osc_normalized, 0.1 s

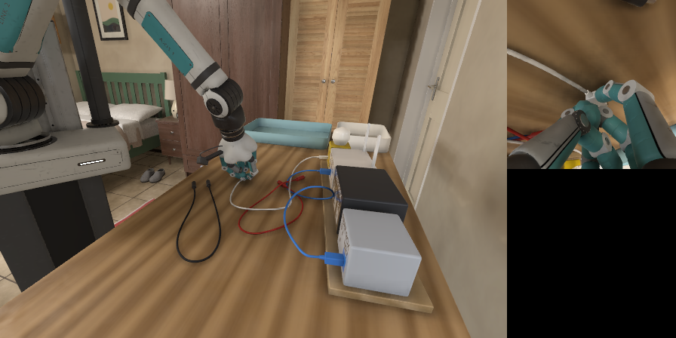R 280 493 857, -19 34 -92, -45 80 39, 24, tips 0 32 89, 16 -2 144, -3 -11 124, 8 -14 107, -8 0 142. Base. Camera 833 140 1162, -75 52 -40, 57 82 1

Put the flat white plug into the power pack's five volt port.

[0.018, 0.004, 0.055, -0.002, 0.001, -0.028, 0.60, 0.000, 0.000, 0.000, 0.000, 0.000, 0.000, 0.000, 0.000, 0.000, 0.000, 0.000, 0.000, 0.000, 0.000, 0.000, 0.000, 0.000, 0.000]
